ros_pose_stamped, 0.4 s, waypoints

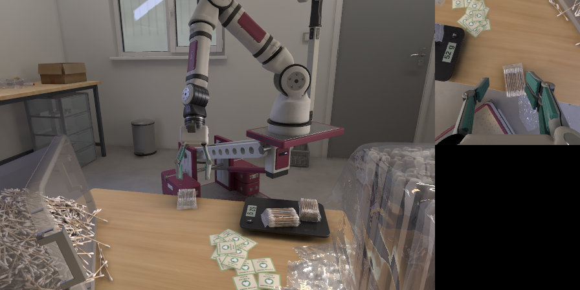R 411 -464 85, 39 -28 -88, -57 -82 0, 71. Camera 1143 -848 429, -80 52 -29, 54 84 -1
pose: {position: {x: 0.4112, y: -0.4641, z: 0.0845}, orientation: {x: 0.924, y: -0.291, z: 0.238, w: 0.076}}
gripper: {position: 0.0709}

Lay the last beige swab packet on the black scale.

pose: {position: {x: 0.3875, y: -0.4728, z: 0.0799}, orientation: {x: 0.943, y: -0.229, z: 0.235, w: 0.059}}
